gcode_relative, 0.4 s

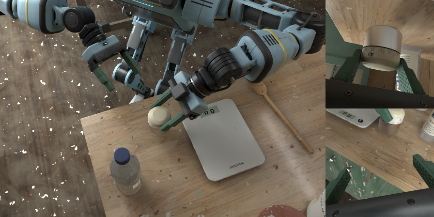R 479 132 980, 33 82 -47, 92 -16 37, 110. L 556 286 996, 57 -52 -64, 68 73 1, 61. Camera 917 452 1713, -46 -21 -86, -42 91 1

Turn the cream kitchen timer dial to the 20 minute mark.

T1 G91 G1 X9.4 Y31.0 Z-22.9 A17.2 B11.5 C-5.2 S110.0
T2 G91 G1 X-33.1 Y-31.5 Z-23.7 A0.0 B0.0 C0.0 S47.1
